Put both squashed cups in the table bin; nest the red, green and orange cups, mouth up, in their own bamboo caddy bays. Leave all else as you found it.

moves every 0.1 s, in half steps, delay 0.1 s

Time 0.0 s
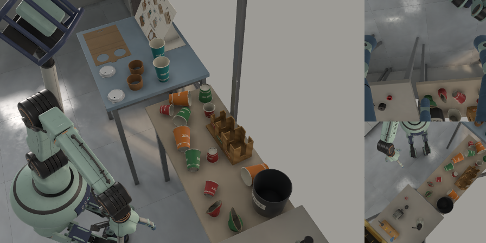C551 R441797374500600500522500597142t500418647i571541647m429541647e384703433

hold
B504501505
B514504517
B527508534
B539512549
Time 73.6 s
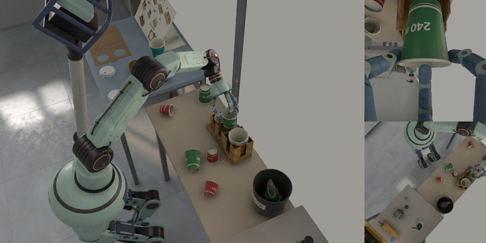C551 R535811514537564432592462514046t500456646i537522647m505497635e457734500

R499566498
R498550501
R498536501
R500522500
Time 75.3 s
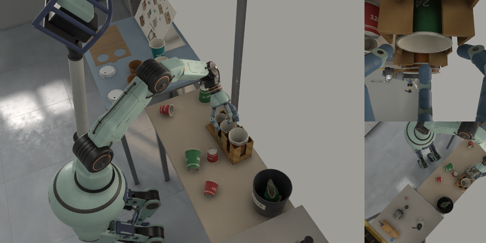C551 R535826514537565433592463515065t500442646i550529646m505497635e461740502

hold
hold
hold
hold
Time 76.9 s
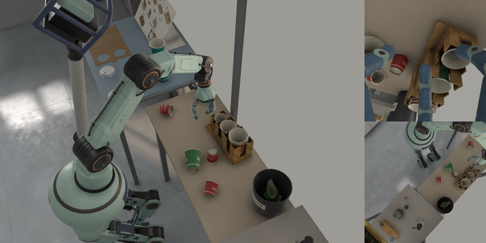C551 R509827531506596474595503532063t500444647i549528646m505497635e453725493

R436522543535480541500
R435522546535482541500
R434524548534482542500
R432526549534480542500
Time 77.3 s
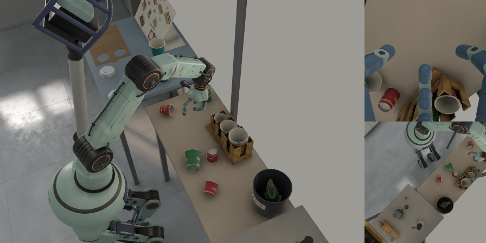C551 R495832541478598497585520548063t500444647i549528646m505497635e454725491

R428530551535480541500
R427530552535482541500
R429530548530484539500
R450524535521488528500
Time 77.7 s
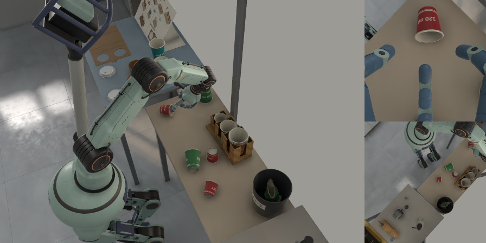C551 R478837552450585514570530565063t500444647i549528646m505497635e458731494

R471516519513492516500
R488506507
hold
hold
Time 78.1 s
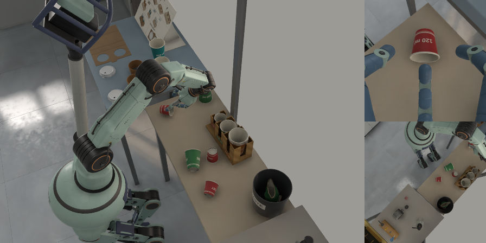C551 R472840556441578518563531571063t500444647i549528646m505497635e461736497

hold
R496514500
R490528502
R485542505
R480552504
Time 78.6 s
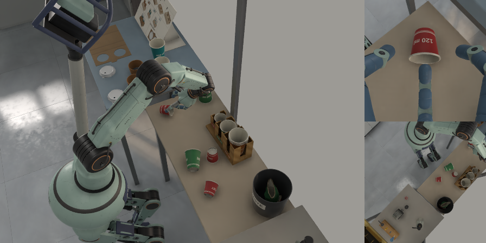C551 R471844556441578518563531571063t500444647i549528646m505497635e461737498

R485548505
R488536503
R493522503
R496512502
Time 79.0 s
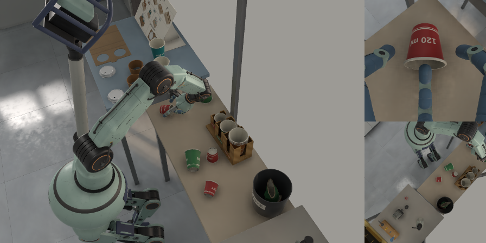C551 R468853557441578518563531571063t500444647i549528646m505497635e463741501

hold
hold
hold
Rt500521500i486492500
hold
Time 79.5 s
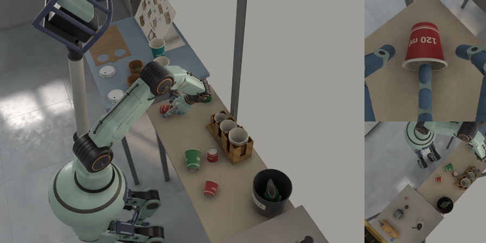C551 R468854557441578518563531571063t500444647i549528646m505497635e463742501

Ri486492500
Ri491495500
Rt500501500
Ri495497500
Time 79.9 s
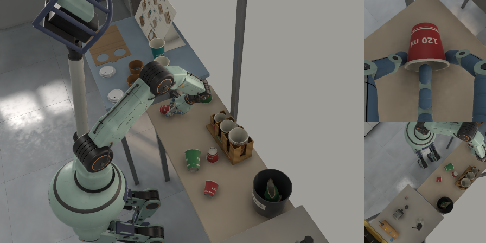C551 R468854557441578518563531571038t500464647i534520647m505497635e463742501

Rt500501500i494496500
Rt500502499i492494499
Rt500503499i492494499
Rt500505498i492494498
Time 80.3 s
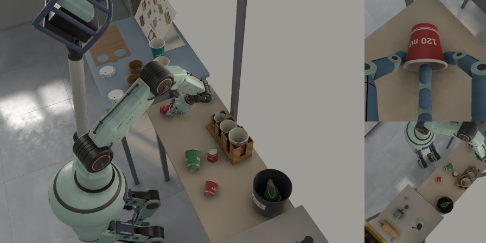C551 R468854557441578518563531571036t500463647i531518647m505497635e463742501

Rt500506498i494494498
hold
R500498500
R499480498496504495500
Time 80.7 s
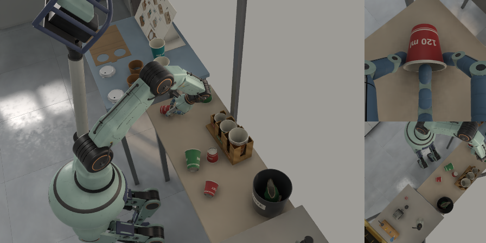C551 R468854557441578518563531571035t500464646i529518647m505497635e463742501

R501458497488508488500
R514428492479514476500
R530408485472518466500
R550412474468522462500
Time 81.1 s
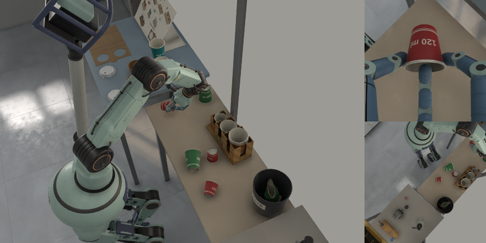C551 R470843556452587514572530562034t500464646i529517647m505497635e458733499

R565428469465522461500
R576442469465522461500
R579452470465522461500
R578460468465524459500
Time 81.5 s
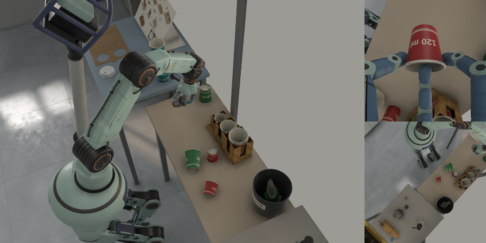C551 R485828549481598497588519543034t500464646i528517647m505497635e449723493

R578466468465524459500
R579472470465522459500
R580476469465522459500
R581480471465522459500
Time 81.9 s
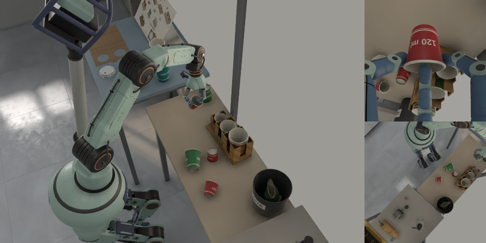C551 R503820541508596473597499524034t500464646i528517647m505497635e448723496

R581484471465522461500
R586488471465522461500
R581494471467520464500
R555500480478514475500
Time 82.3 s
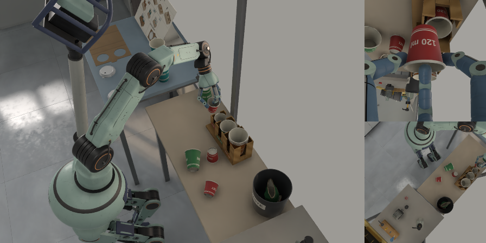C551 R521816535527581448596475510034t500464646i528517647m505497635e453732503

R526504491487506486500
R509504496
hold
hold
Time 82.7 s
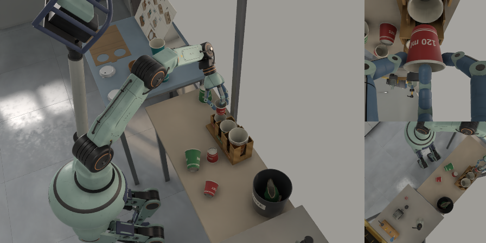C551 R527816533532574441594467508034t500464646i528517647m505497635e456739507

hold
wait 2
R500512500500502500500
R501524502502504499500
R501542502504504498500
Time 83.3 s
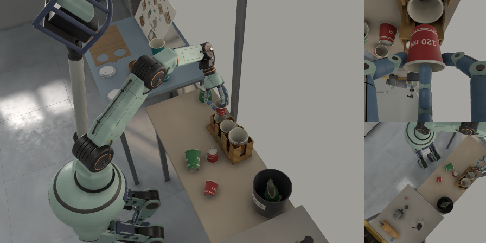C551 R527817533531574441594467508034t500464646i528517647m505497635e456739507

R500554500504506500500
R499552498
R502544499
R500536500
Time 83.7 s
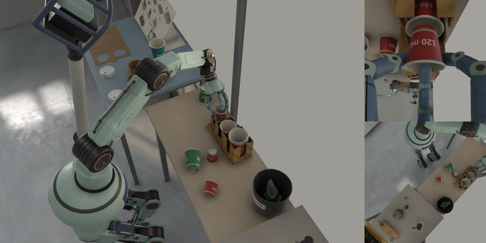C551 R527827533529575441594467504034t500464646i528517647m505497635e458744509

R500526500
R500516500
R500510500
hold
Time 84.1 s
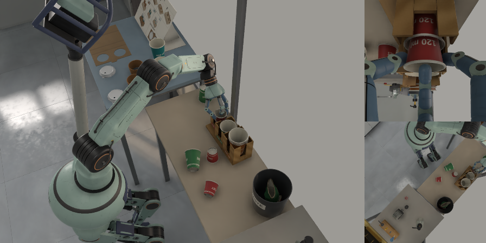C551 R527833533529575441594467504034t500464646i528517647m505497635e459746510

hold
hold
Rt500485500i513507500
Rt500480499
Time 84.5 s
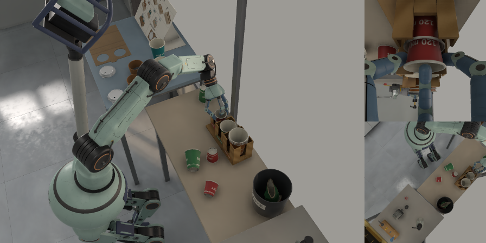C551 R527834533529575441594467504034t500464646i529517647m505497635e460747510

Rt500479499i513508500
Rt500495500i508505500
Rt500505501i502501500
Rt500509501i499499500
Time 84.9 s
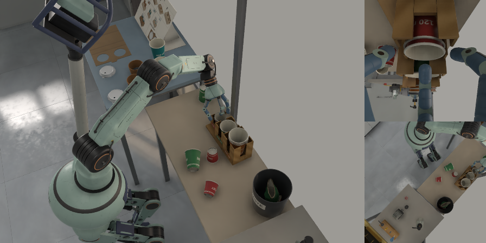C551 R527834533529575441594467504057t500445645i542525647m505497635e460747510

Rt500506501
hold
hold
hold
R500484500500492504500
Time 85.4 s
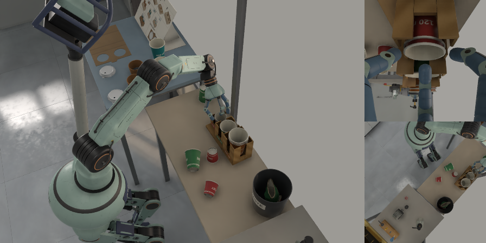C551 R527834533529575441594467504051t500453647i541524647m505497635e460747510

R501466497498484512500
R502446488496472521500
R502436475496464530500
R498442455495458533500
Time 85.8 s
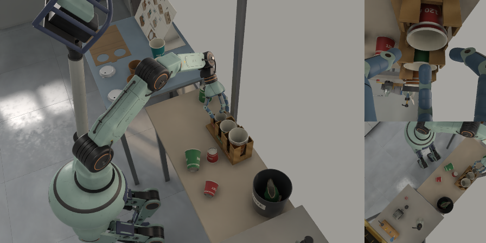C551 R527827532530577444595475516051t500453647i541524647m505497635e458741507

R496460441495458533500
R492474432495458535500
R492486432495458535500
R492492432495456535500
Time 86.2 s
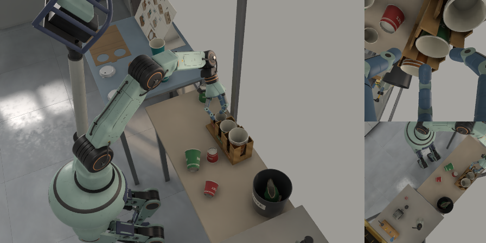C551 R527818520527582450589499546051t500453647i541524647m505497635e455729496

R492498432494456535500
R490502432493458534500
R489506435495458533500
R489510435495458535500
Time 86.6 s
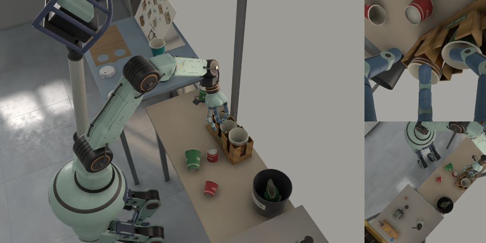C551 R525817506521586454567521571051t500453647i541524647m505497635e453721486

R488512433494458535500
R489514435494456535500
R487516436495456535500
R485520437495456535500
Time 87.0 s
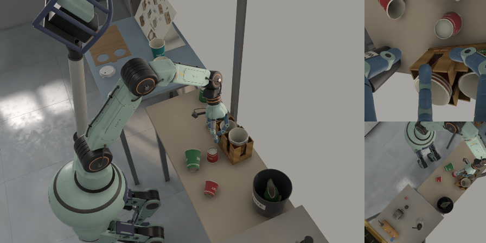C551 R522820491513589456533538587051t500453647i541524647m505497635e452718479

R485522435495458533500
R485524435495458533500
R484528433494456535500
R482534434494456535500
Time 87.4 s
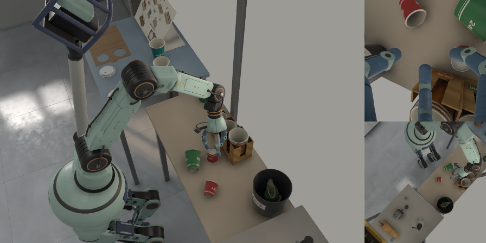C551 R519825477505590456494544589051t500453647i541524647m505497635e453717474

R482540434495456535500
R483546442497458532500
R485552450495462528500
R489546465494470522500
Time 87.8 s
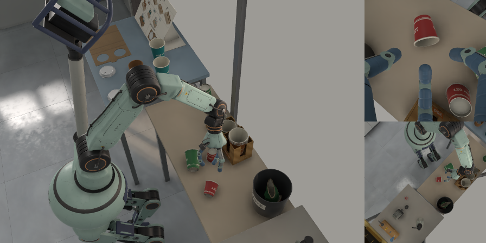C551 R515833463497588453455541579051t500453647i541524647m505497635e457719470

R494532481497482514500
R497516493499492507500
hold
hold
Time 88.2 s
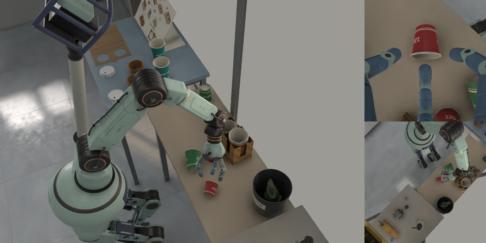C551 R514841458494587450439536570051t500453647i541524647m505497635e461723470

hold
hold
R502512495
R505524491
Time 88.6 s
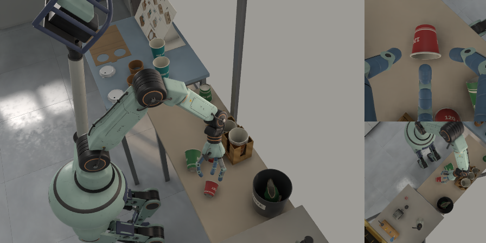C551 R514841458494586450439536570051t500453647i541524647m505497635e461723470

R503536488500498500500
R501544487500498500500
R497542488
R499530492
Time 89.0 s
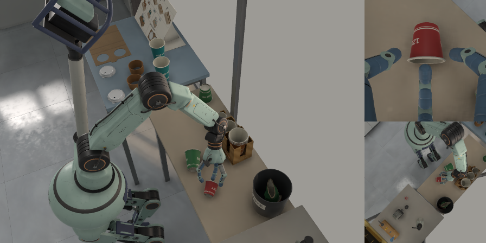C551 R514849455494586450438536570051t500453647i541524647m505497635e465727470

R500518496
R501510497
hold
hold
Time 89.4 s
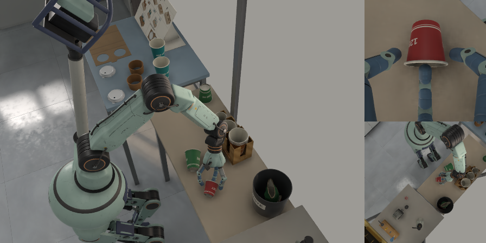C551 R514853454494586450438536570051t500453647i541524647m505497635e467729470

R498500501
hold
hold
hold
Rt500511500i490494500
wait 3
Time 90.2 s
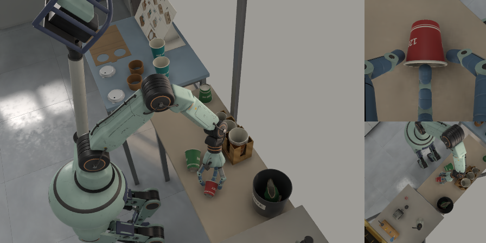C551 R514853454494586450438536570041t500461647i535520647m505497635e467729470

Rt500504499i496497499
Rt500505499i494496499
Rt500507499i493495499
Rt500507499i492494498
Rt500507499i492493498
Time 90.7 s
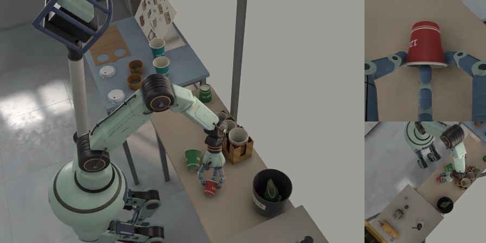C551 R514853454494586450438536570037t500464647i531519647m505497635e467729470

Ri493492497
hold
hold
R502482499499504494500
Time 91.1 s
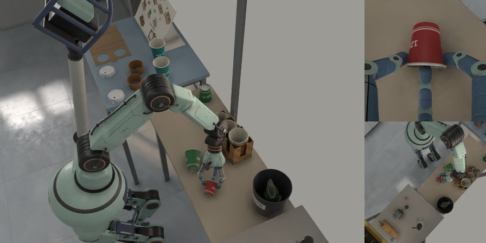C551 R514853454494586450438536570035t500465647i530518646m505497635e467729470

R502456499500510485500
R503422501503520472500
R505396507504526463500
R508388518506530458500
